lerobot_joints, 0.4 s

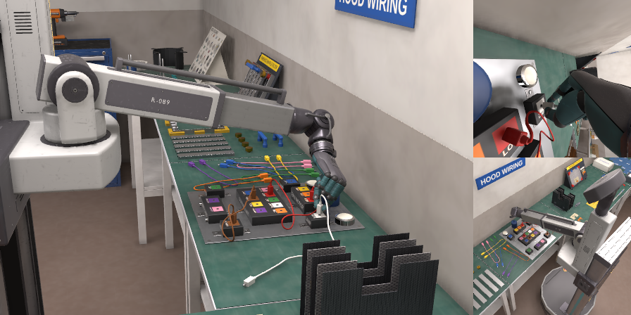R joints -12 76 183 -45 -92 66, 653 -14 56, -45 -26 -85, 49 -87 0, 0, tips 14 37 121, 17 59 122, 7 33 70, -8 29 64, -17 31 56. Torso joints 698. Base. Camera 225 -1384 678, 14 93 -33, 99 -15 0
{"j1.pos": -11.5, "j2.pos": 75.7, "j3.pos": 182.7, "j4.pos": -44.8, "j5.pos": -92.1, "j6.pos": 66.1, "grip.pos": 0, "thumb_x.pos": 13.8, "thumb_y.pos": 36.8, "thumb_z.pos": 121.3, "index_x.pos": 17.2, "index_y.pos": 59.2, "index_z.pos": 121.8, "middle_x.pos": 6.9, "middle_y.pos": 32.7, "middle_z.pos": 69.9, "ring_x.pos": -7.8, "ring_y.pos": 29.0, "ring_z.pos": 63.7, "little_x.pos": -17.5, "little_y.pos": 31.1, "little_z.pos": 56.5, "t1.pos": 698.1, "forward.pos": 0.0, "left.pos": 0.0, "turn_left.pos": 0.0}

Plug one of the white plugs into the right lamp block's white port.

{"j1.pos": -9.8, "j2.pos": 76.3, "j3.pos": 132.0, "j4.pos": -39.9, "j5.pos": -79.9, "j6.pos": 73.2, "grip.pos": 0, "thumb_x.pos": 16.9, "thumb_y.pos": 50.7, "thumb_z.pos": 116.4, "index_x.pos": 19.0, "index_y.pos": 43.8, "index_z.pos": 117.2, "middle_x.pos": 6.9, "middle_y.pos": 32.7, "middle_z.pos": 70.3, "ring_x.pos": -8.6, "ring_y.pos": 29.3, "ring_z.pos": 63.2, "little_x.pos": -16.7, "little_y.pos": 31.0, "little_z.pos": 57.5, "t1.pos": 698.1, "forward.pos": 0.1, "left.pos": 0.1, "turn_left.pos": 0.0}
